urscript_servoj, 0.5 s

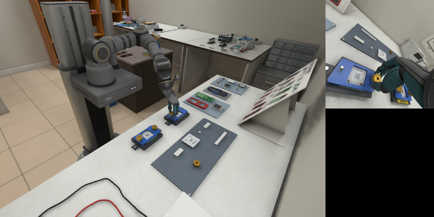R joints -91 82 -84 123 93 44 -12, 471 98 851, 0 0 -100, 92 -40 0, 18, tips 11 23 104, 20 53 105, 5 53 105. Torso joints 534. Base. Camera 830 -397 1315, -52 62 -59, 74 67 4
servoj([-1.5853, 1.4281, -1.4621, 2.1494, 1.6300, 0.7668, -0.2009])
rq_move(199)
set_thumb([0.011, 0.023, 0.104])
set_index([0.020, 0.053, 0.105])
set_middle([0.005, 0.053, 0.105])
set_torso([0.534])
set_base([0.000, 0.000, 0.0000])

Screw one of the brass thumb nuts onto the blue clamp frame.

servoj([-1.5887, 1.4165, -1.4833, 2.1522, 1.6072, 0.7779, -0.1976])
rq_move(246)
set_thumb([0.012, 0.030, 0.103])
set_index([0.019, 0.049, 0.104])
set_middle([0.006, 0.049, 0.104])
